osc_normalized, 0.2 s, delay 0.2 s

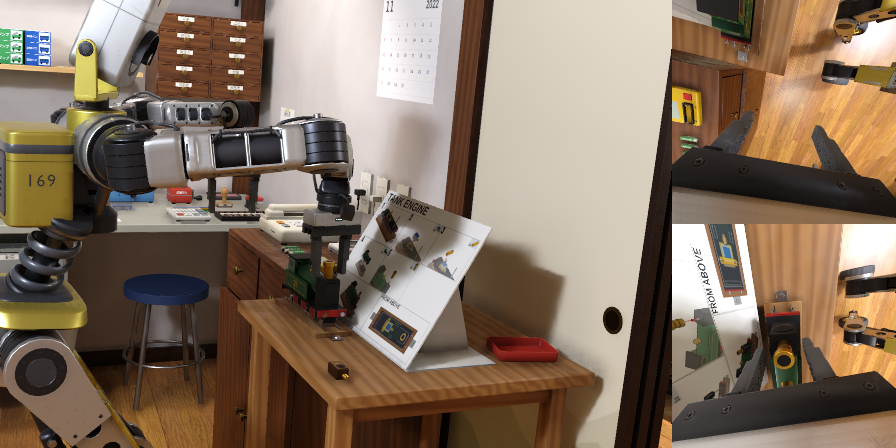R 488 -90 129, 0 0 -100, -100 -6 0, 50. L 391 202 203, 0 0 -100, -100 10 0, 82. Base. Camera -321 -1549 537, 48 86 -19, 88 -48 7

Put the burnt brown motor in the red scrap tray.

[0.000, -0.001, 0.016, 0.000, 0.000, 0.000, 0.08, -0.001, 0.000, 0.014, 0.000, 0.000, 0.000, -0.49, 0.000, 0.000, 0.000]
